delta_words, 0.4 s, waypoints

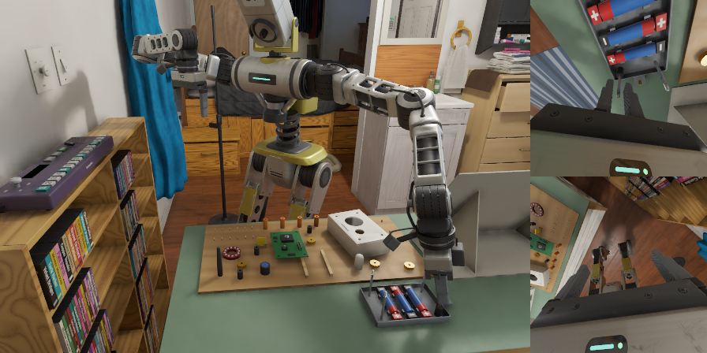R -235 242 1084, 0 100 0, -78 0 63, 110. L 364 506 553, 24 96 -11, 41 0 91, 19. Base. Camera 569, 0 40 92, 100 0 0

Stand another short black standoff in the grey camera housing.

R right 0 L left 28 up 61 away 38 tipaway 1 ccw 1 tipleft 2 B500500500
